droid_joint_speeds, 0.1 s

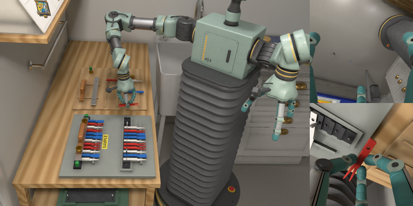R joints 86 72 -109 124 -120 83 -12, 336 -333 900, -9 11 -99, -77 -64 0, 14, tips 0 -17 147, 12 7 146, -12 7 146. L joints 131 46 -114 75 -112 130 -111, 512 366 1260, 0 0 -100, 0 -100 0, 142, tips 0 82 147, 71 -41 147, -71 -41 147. Torso joints 424. Base. Camera 1352 494 1818, -69 -45 -57, -59 81 7

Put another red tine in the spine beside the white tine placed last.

[-0.08, -0.45, 0.17, -0.24, 0.15, -0.02, 0.21, 1.00, 0.000, 0.000, 0.000, 0.000, 0.000, 0.000, 0.000, 0.000, 0.000, 0.00, 0.00, 0.00, 0.01, 0.00, 0.00, 0.00, 0.00, 0.000, 0.000, 0.000, 0.000, 0.000, 0.000, 0.000, 0.000, 0.000, 0.000, 0.000, 0.000, 0.00]
